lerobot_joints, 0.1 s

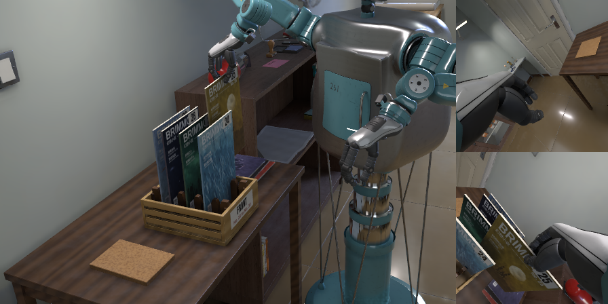R joints 138 29 -112 115 95 -100 120, 435 -179 403, -6 -6 -100, 69 -72 0, 0, tips 16 42 122, 21 58 124, 4 55 124. L joints 134 95 -123 131 61 -60 44, 436 382 313, 17 0 -99, -99 0 -17, 25, tips 15 -27 124, 22 -67 125, 4 -67 125. Torso joints 349. Base. Camera 1153 1123 842, -44 -80 -41, -86 51 -6
{"right_j1.pos": 137.7, "right_j2.pos": 28.6, "right_j3.pos": -112.3, "right_j4.pos": 114.6, "right_j5.pos": 94.6, "right_j6.pos": -99.9, "right_j7.pos": 120.1, "right_grip.pos": 0, "right_thumb_x.pos": 15.6, "right_thumb_y.pos": 42.2, "right_thumb_z.pos": 122.4, "right_index_x.pos": 20.6, "right_index_y.pos": 58.2, "right_index_z.pos": 123.5, "right_middle_x.pos": 4.2, "right_middle_y.pos": 55.3, "right_middle_z.pos": 124.0, "left_j1.pos": 134.0, "left_j2.pos": 94.5, "left_j3.pos": -122.7, "left_j4.pos": 131.2, "left_j5.pos": 60.8, "left_j6.pos": -60.0, "left_j7.pos": 44.5, "left_grip.pos": 26, "left_thumb_x.pos": 15.0, "left_thumb_y.pos": -27.1, "left_thumb_z.pos": 124.3, "left_index_x.pos": 21.6, "left_index_y.pos": -66.9, "left_index_z.pos": 125.2, "left_middle_x.pos": 4.0, "left_middle_y.pos": -66.8, "left_middle_z.pos": 125.2, "t1.pos": 349.1, "forward.pos": 0.0, "left.pos": 0.0, "turn_left.pos": 0.0}

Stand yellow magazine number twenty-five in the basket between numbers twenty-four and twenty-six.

{"right_j1.pos": 134.7, "right_j2.pos": 21.3, "right_j3.pos": -113.3, "right_j4.pos": 102.4, "right_j5.pos": 93.3, "right_j6.pos": -97.9, "right_j7.pos": 115.4, "right_grip.pos": 0, "right_thumb_x.pos": 14.3, "right_thumb_y.pos": 52.1, "right_thumb_z.pos": 118.5, "right_index_x.pos": 20.5, "right_index_y.pos": 52.5, "right_index_z.pos": 121.5, "right_middle_x.pos": 4.1, "right_middle_y.pos": 49.9, "right_middle_z.pos": 120.9, "left_j1.pos": 134.1, "left_j2.pos": 94.6, "left_j3.pos": -122.6, "left_j4.pos": 131.3, "left_j5.pos": 61.0, "left_j6.pos": -60.2, "left_j7.pos": 44.3, "left_grip.pos": 26, "left_thumb_x.pos": 14.7, "left_thumb_y.pos": -27.7, "left_thumb_z.pos": 124.3, "left_index_x.pos": 21.6, "left_index_y.pos": -67.0, "left_index_z.pos": 125.1, "left_middle_x.pos": 4.0, "left_middle_y.pos": -66.5, "left_middle_z.pos": 125.3, "t1.pos": 348.3, "forward.pos": 0.0, "left.pos": 0.1, "turn_left.pos": 0.0}
